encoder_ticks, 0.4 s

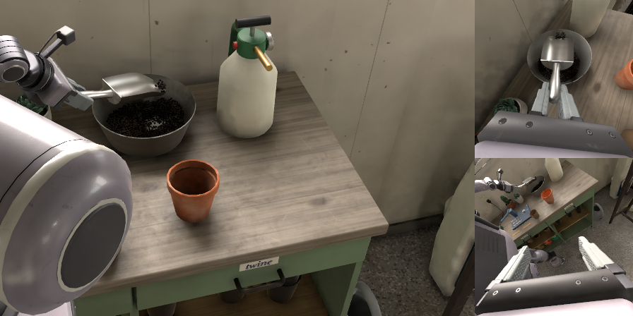R joints 57 38 -27 127 -79 89 13, 338 -87 1156, 3 76 -65, 92 -28 -28, 94. L joints 68 132 -100 112 -105 20 9, 217 672 963, 55 35 -76, 33 -93 -19, 21. Torso joints 418. Camera 157 -379 1783, 26 68 -69, 95 -30 6
2693,2481,1744,3495,1147,3057,2197,94,2819,3548,909,3324,859,2280,2146,21,418

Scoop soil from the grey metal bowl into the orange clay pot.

2690,2482,1744,3496,1146,3056,2195,94,2755,3492,1045,3193,1171,2499,1801,0,419
